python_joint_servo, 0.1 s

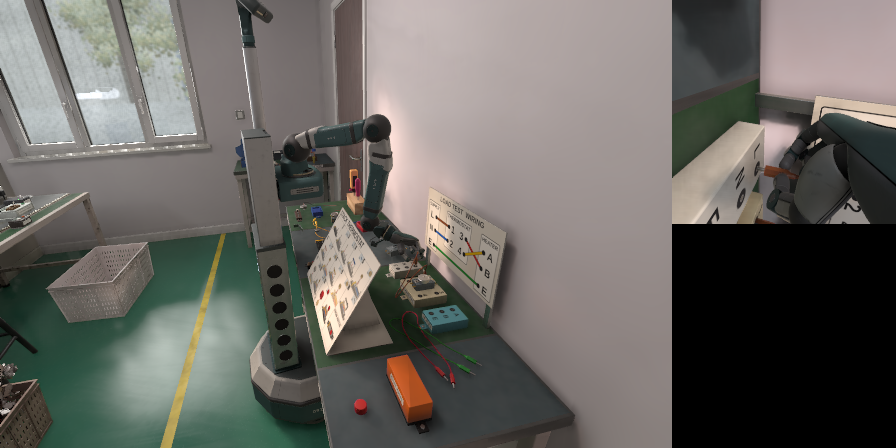R joints 42 70 119 -75 -60, 420 -357 859, 9 -79 -61, 99 3 11, 0, tips 17 37 106, 19 57 108, 6 45 63. Torso joints 780. Base. Camera -170 -1275 1491, 26 88 -40, 95 -30 -4
arm.servo_j([0.739, 1.229, 2.085, -1.308, -1.049])
arm.gripper.move(0.000)
arm.move_thumb(0.017, 0.037, 0.106)
arm.move_index(0.019, 0.057, 0.108)
arm.move_middle(0.006, 0.045, 0.063)
torso.move(0.780)
base.move(0.000, 0.000, 0.000)

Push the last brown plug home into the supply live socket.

arm.servo_j([0.742, 1.204, 2.085, -1.225, -0.986])
arm.move_thumb(0.019, 0.046, 0.101)
arm.move_index(0.020, 0.049, 0.103)
arm.move_middle(0.006, 0.045, 0.062)
